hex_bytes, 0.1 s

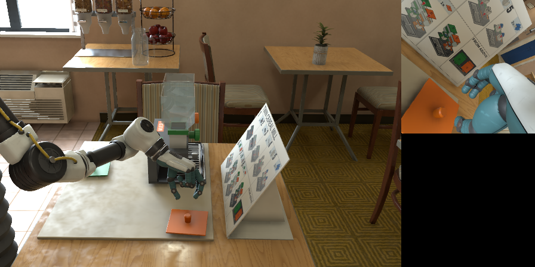R -27 646 977, 15 95 -29, 99 -17 -4, 38, tips 15 20 124, 24 73 125, 6 73 125, -10 40 66, -22 40 59. Base. Camera 1516, 1 42 91, 100 -2 0

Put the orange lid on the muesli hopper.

8067FF80D8008008009B5800800800800800800800800800800800800800800800800800800
